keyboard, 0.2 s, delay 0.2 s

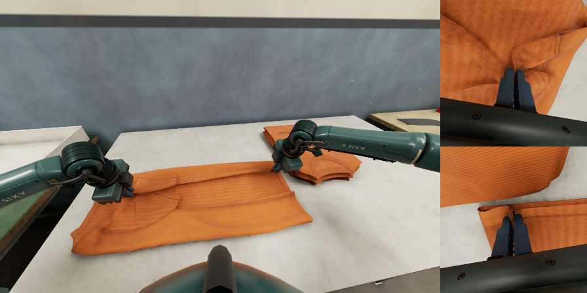R 224 425 404, -5 96 27, 15 27 -95, 4. L -298 413 285, -4 96 28, -14 -28 95, 4. Base. Head 0 38. Camera 1251, 0 61 79, 100 0 0

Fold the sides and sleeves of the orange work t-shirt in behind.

R> s1 z2 L> x4
